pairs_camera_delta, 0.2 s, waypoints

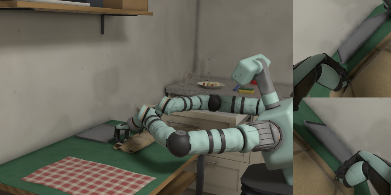R -39 168 1812, -25 92 31, -85 -36 38, 0, tips 11 33 103, 18 39 105, 4 46 103. L -123 200 1650, -25 92 31, 85 36 -38, 0, tips 15 -29 103, 18 -41 104, 5 -35 104. Base. Camera 1369, 3 -98 -20

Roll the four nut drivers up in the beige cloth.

R: position x=-1 y=+0 z=+1 thumb thumb_x=+4 thumb_y=+15 thumb_z=-6 index index_x=-3 index_y=-14 index_z=-7 middle middle_x=-1 middle_y=-3 middle_z=-2 | L: position x=-1 y=+1 z=+1 thumb thumb_x=-1 thumb_y=-14 thumb_z=-5 index index_x=-1 index_y=+9 index_z=-4 middle middle_x=-1 middle_y=+3 middle_z=-2 | base forward=+0 left=+0 turn_left=+0.0
